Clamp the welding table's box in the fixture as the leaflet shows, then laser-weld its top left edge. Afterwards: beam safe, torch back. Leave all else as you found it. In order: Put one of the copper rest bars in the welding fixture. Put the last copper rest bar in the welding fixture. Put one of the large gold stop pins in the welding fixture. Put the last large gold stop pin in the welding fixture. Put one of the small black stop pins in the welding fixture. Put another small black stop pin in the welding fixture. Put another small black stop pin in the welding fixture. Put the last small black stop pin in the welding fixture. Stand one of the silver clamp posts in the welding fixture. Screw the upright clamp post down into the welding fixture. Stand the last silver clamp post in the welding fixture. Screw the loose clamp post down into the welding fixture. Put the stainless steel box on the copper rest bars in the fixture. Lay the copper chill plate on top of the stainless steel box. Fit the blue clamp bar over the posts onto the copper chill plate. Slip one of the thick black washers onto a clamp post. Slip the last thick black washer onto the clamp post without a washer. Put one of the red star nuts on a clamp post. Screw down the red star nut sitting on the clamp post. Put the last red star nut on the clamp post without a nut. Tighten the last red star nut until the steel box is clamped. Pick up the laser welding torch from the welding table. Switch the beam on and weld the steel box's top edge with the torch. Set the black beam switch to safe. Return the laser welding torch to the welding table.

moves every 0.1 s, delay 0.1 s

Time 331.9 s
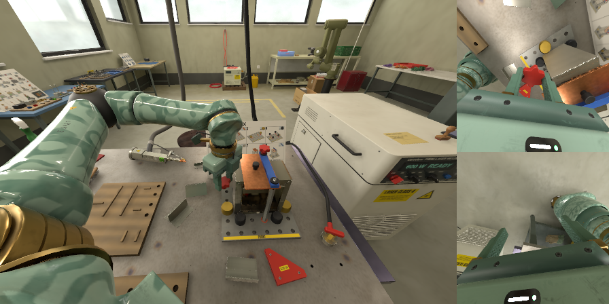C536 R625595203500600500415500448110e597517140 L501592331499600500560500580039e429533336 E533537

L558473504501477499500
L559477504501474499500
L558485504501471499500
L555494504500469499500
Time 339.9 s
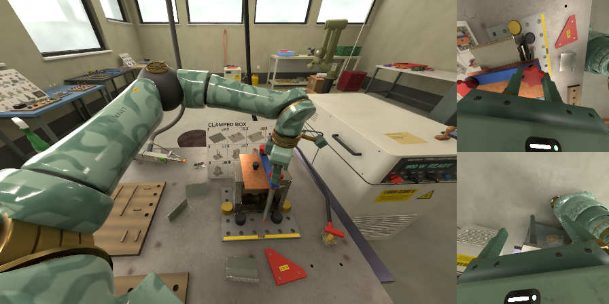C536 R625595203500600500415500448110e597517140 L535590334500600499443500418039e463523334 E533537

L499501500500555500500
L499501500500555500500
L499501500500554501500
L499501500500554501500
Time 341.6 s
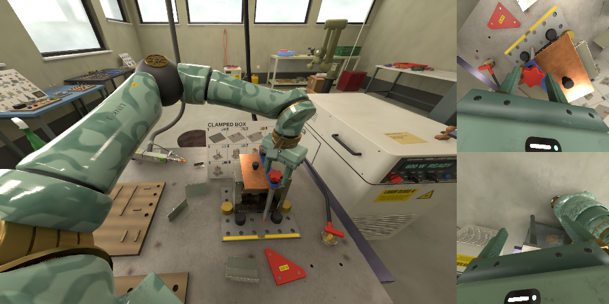C537 R625595203500600500415500448110e597517140 L535590334499600500430500571064e465521333 E533537

L500499499501458500500
L499499499501453500500
L499499500500452499500
L500500500500452499500
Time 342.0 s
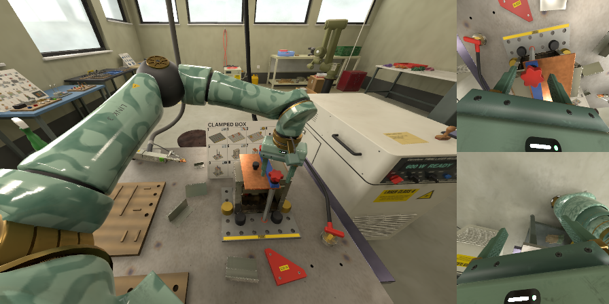C536 R625595203500600500415500448110e597517140 L535590334499600500402499519064e464522334 E533537

L500500500500451500500
L500500500500452500500
L500499500500452500500
L499499500500452500500
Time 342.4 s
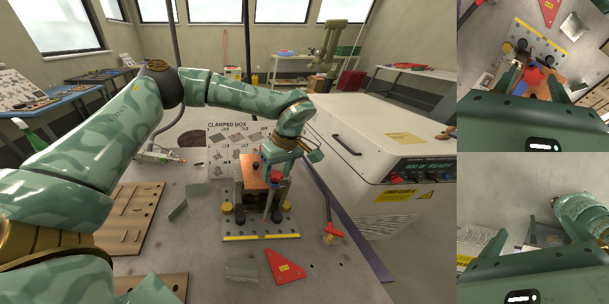C536 R625595203500600500415500448110e597517140 L535590334500600499413500450064e464523334 E533537

L499500500500453500500
L499500499501462499500
L500500499501473500466
L500499499500484500500
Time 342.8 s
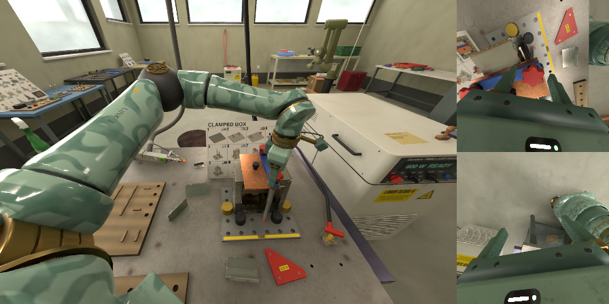C537 R625595203500600500415500448110e597517140 L535590334500600500458500409064e463524335 E533537

L500500500500495500500
L500500500500517500500
L499500500500538500500
L499500500500548500500
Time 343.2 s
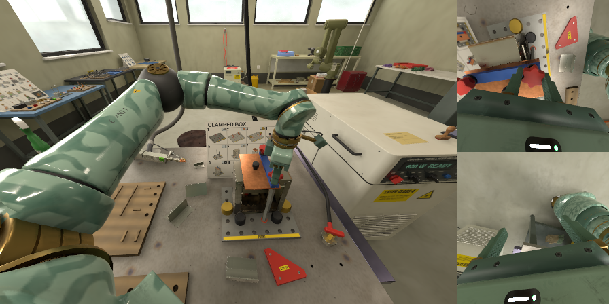C536 R625595203500600500415500448110e597517140 L535590334500600500451500413039e464524335 E533537

L499500499500549500500
L499500499500549500500
L499500499499549500500
L499500499499550501500
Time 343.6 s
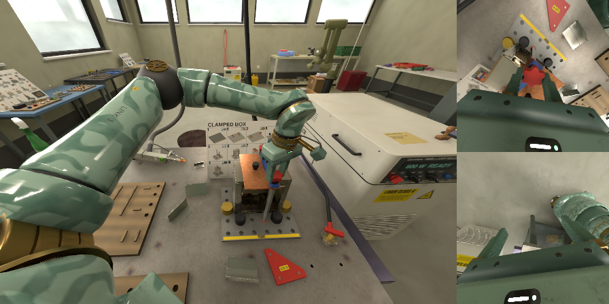C537 R625595203499600500415500448110e597517140 L535590334500600500406500467039e464522334 E533537

L499500499500549501500
L499500499500549501500
L498500499500549501500
L498500499500549501500
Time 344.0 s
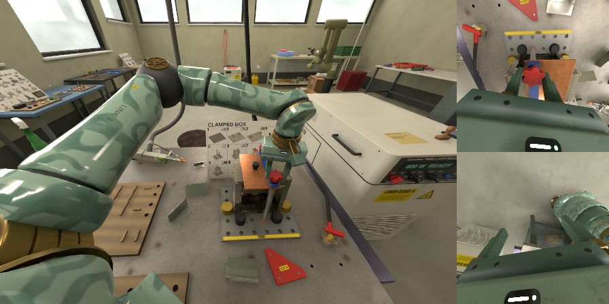C537 R625595203499600500415500448110e597517140 L535590334500600500407500538039e464521334 E533537

L498500499500546501500
L498500500500530501500
L498500500500512501525
L498500500500496501500
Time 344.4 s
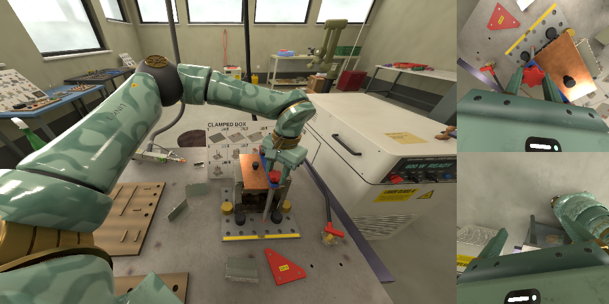C536 R625595203499600500415500448110e597517140 L535591334500600500440500580044e464521333 E533537

L499499500500483501500
L500499499500466500500
L500499499500452500500
L499500500500445500500
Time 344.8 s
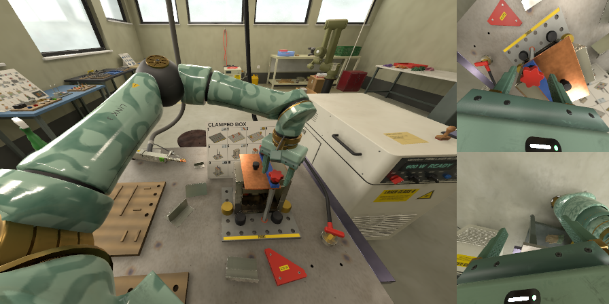C536 R625595203499600500415500448110e597517140 L535590334500600500416500555064e464521334 E533537

L500500500500444500500
L500500500500445500500
L500499500501445500500
L500499500501443500500
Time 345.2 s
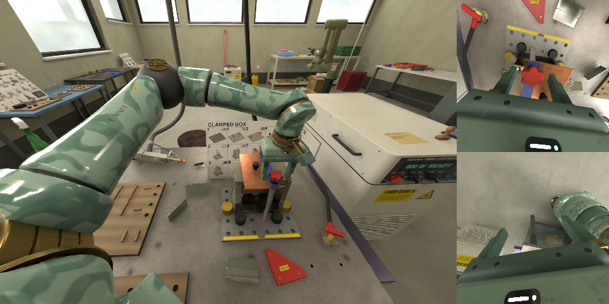C536 R625595203500600500415500448110e597517140 L535591334499600499403499477064e464523334 E533537

L499500499500444499500
L499500500500444499500
L500499500500444500500
L500499499500444500500
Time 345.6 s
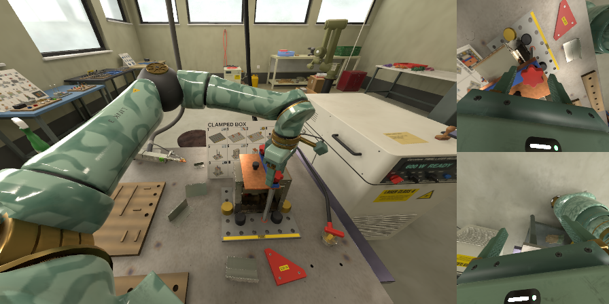C537 R625595203500600500415500448110e597517140 L535590334500600499451500413064e463525335 E533537

L500500499500444500500
L500500500501444500500
L500500500501448500500
L499500499500467500500
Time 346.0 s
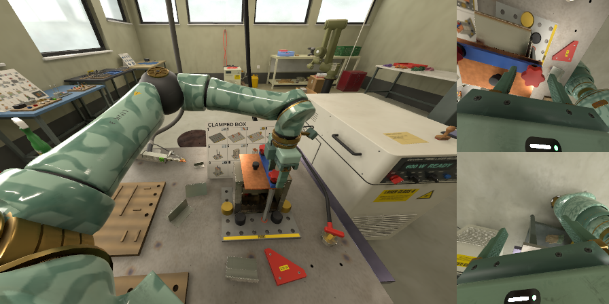C537 R625595203500600500415500448110e597517140 L535590334500600500529500404064e463527335 E533537

L499499500500487500500
L500499500
hold
hold
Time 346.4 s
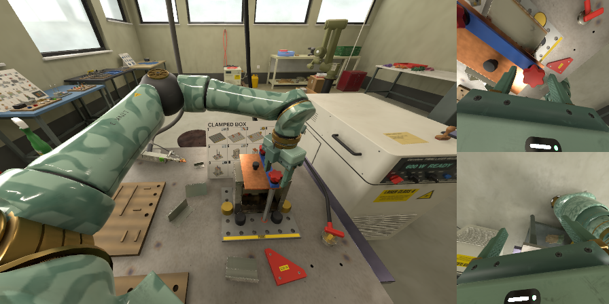C536 R625595203500600500415500448110e597517140 L535590334500600500548500412064e463527335 E533537

hold
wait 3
L500500499500478500500
L500500499500455500500
L500500500500445500500e498503501
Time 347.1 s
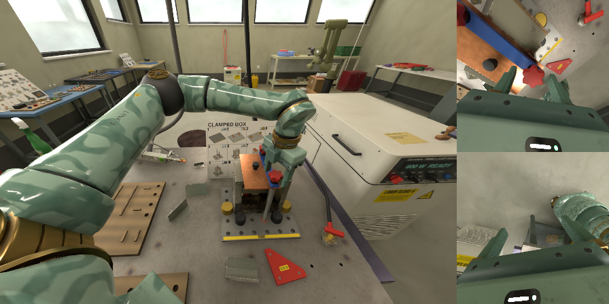C536 R625595203500600500415500448110e597517140 L535590334500600500565500424064e463528336 E533537

L499499500500444500500
L499499500501444500500
L500499500501444500500
L500500500500444500500
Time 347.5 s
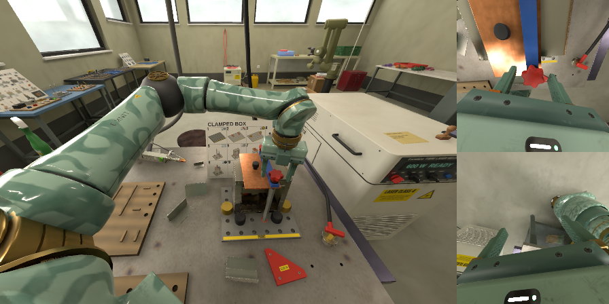C537 R625594203500600500415500448110e596516140 L535590334500600501600500495064e463529336 E533537

L500500500500444499500
L499500500500444500500
L499499499500446500500
L500500499500457500500
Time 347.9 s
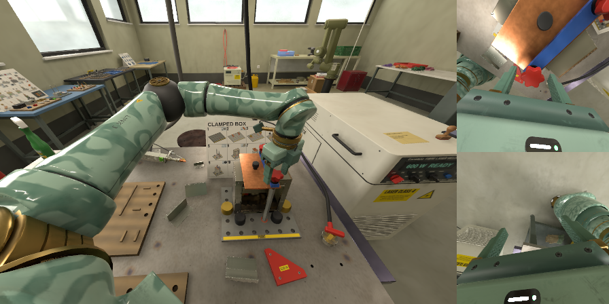C537 R625594203500600500415500448110e596516140 L535590334500600500571500570064e463532336 E533537

L500500500500471500466
L499500500500483500500
L499499499500496500500
L500499500500520500500
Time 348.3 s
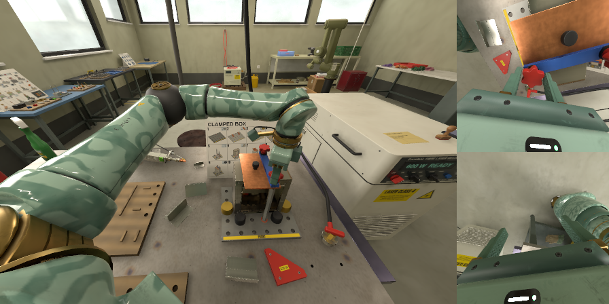C537 R625595203499600500415500448110e596516140 L535590334500600500540500592040e463533337 E533537

L500499500500542500500
L500499499500553500500
L500499499500555500500
L499499499500555500500
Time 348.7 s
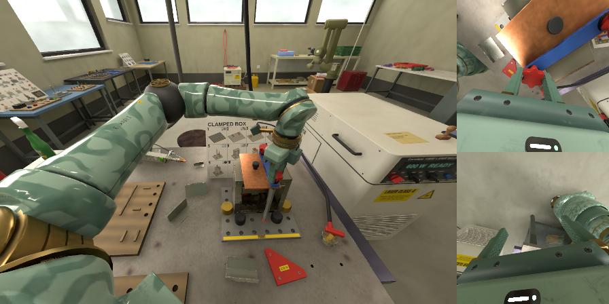C537 R625595203500600500415500448110e596516140 L535590334500600500585500553040e463531336 E533537

L499499499500555500500
L499499499500556500500
L499499499500555501500
L499499499500555501500
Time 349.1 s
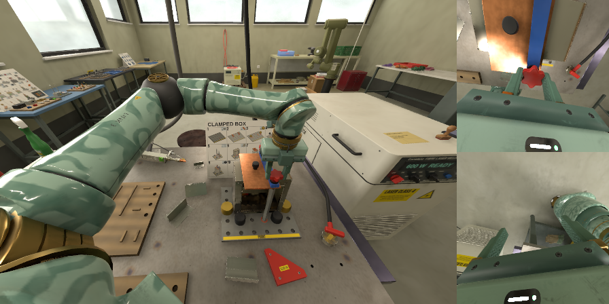C537 R625595203499600500415500448110e596516140 L535590334501600500597499475040e463528336 E533537

L499499499500555501500
L499499499500555501500
L499499499500555501500
L499499499500555500500
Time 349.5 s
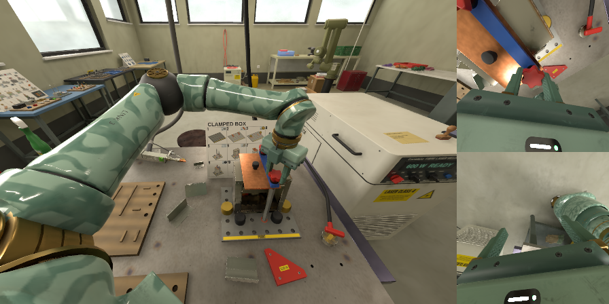C537 R625595203499600500415500448110e596516140 L535590333501600500550499413040e463526335 E533537

L499499500500555500500
L499499500500555500500
L499499500500556500500
L499499500500555500500
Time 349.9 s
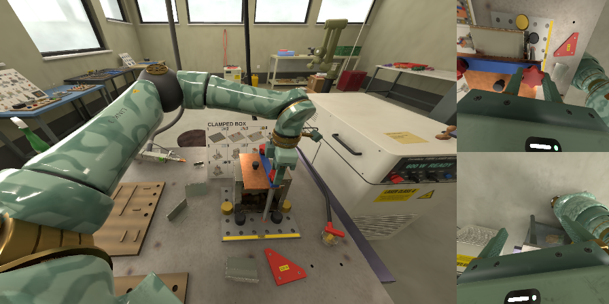C536 R625595203499600500415500448110e596516140 L535590334501600499472500404040e463524335 E533537

L499499500500555500500
L499499500500556500500
L499499500500555500500
L499499500500555500500
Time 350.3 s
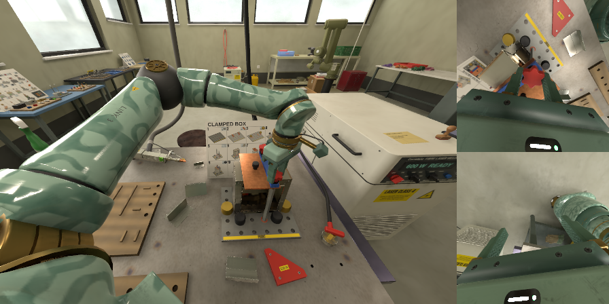C536 R625595203499600500415500448110e596516140 L535590333500600499411500454040e464522334 E533537

L499499500500555501500
L499499500500555501500
L499499500500555500500
L499499500500556500500
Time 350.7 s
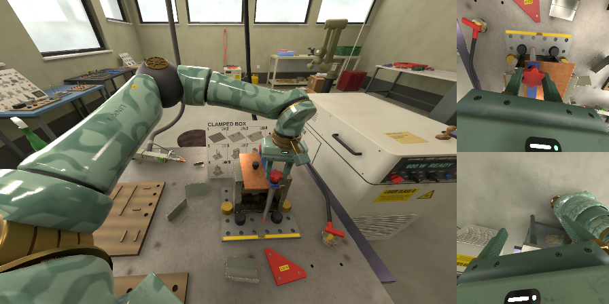C536 R625595203499600500415500448110e596516140 L535590333500600499405500532040e464521333 E533537

L499499500500551500500
L499499500501534500500
L499499500501513500525
L499499500500496500500
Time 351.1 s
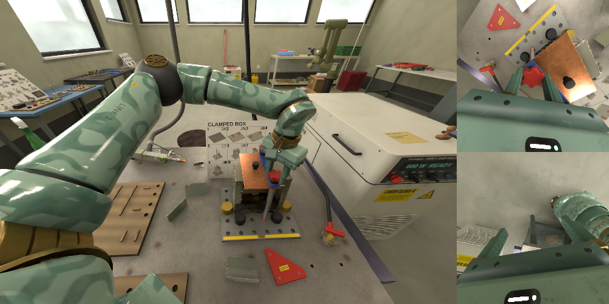C537 R625595203499600500415500448110e596516140 L535590333500600500440500580040e464520333 E533537

L500499500500487500500
L500500500500489500500
hold
hold
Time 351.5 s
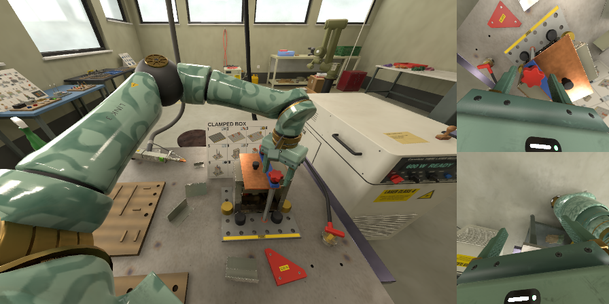C536 R625595203500600500415500448110e596516140 L535590334500600499430500572065e464521333 E533537

hold
hold
hold
L500500499500477500500
L500499499500454500500
